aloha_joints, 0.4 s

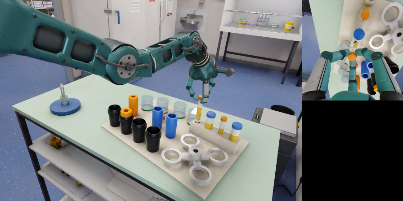R joints 21 55 44 -11 -52 -166, 692 -261 168, 12 -8 -99, -84 53 -14, 16, tips 0 -16 151, 14 8 152, -15 8 151. Torso joints 813. Base. Camera -14 -369 528, 80 36 -48, 42 -90 3
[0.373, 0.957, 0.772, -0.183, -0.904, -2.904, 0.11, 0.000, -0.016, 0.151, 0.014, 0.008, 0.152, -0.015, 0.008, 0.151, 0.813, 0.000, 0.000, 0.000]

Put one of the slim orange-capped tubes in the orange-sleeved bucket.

[0.340, 0.943, 1.115, -0.178, -1.237, -2.937, 0.01, 0.000, -0.008, 0.147, 0.002, 0.001, 0.145, -0.004, 0.002, 0.145, 0.813, 0.000, 0.000, 0.000]
